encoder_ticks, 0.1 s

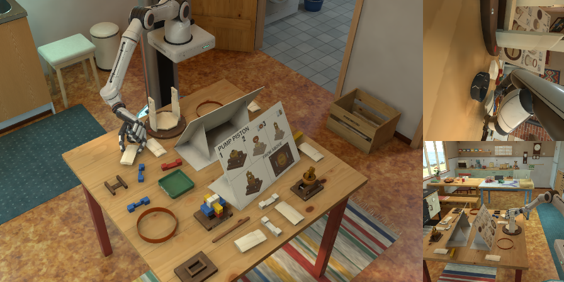R joints 64 66 66 -73 -61 1, 594 -660 31, 60 -61 -52, 72 70 1, 30, tips 21 31 176, 22 104 178, 9 62 91, -14 58 81, -31 59 73. Torso joints 535. Base. Camera 2007 -1307 1464, -58 46 -68, 62 78 0
2778,2800,2798,1212,1355,2064,30,21,31,176,22,104,178,9,62,91,-14,58,81,-31,59,73,535,0,0,2048

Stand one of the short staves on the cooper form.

2765,2763,2808,1218,1351,2096,15,24,62,168,26,73,170,9,63,90,-14,60,80,-30,59,73,535,0,0,2048
